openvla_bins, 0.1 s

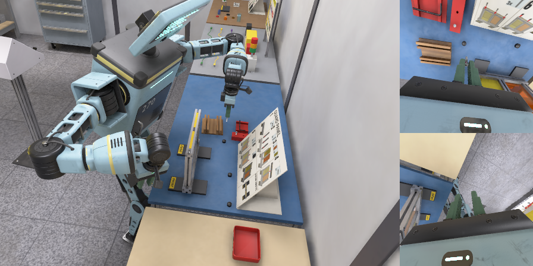R -194 178 1059, -32 64 70, -81 20 -55, 24. L 138 -95 1487, -6 78 63, -13 62 -78, 9. Base. Camera 1043, 6 -78 -63

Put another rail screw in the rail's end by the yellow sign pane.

128 128 128 128 128 128 56 113 121 115 128 128 127 0 128 128 128
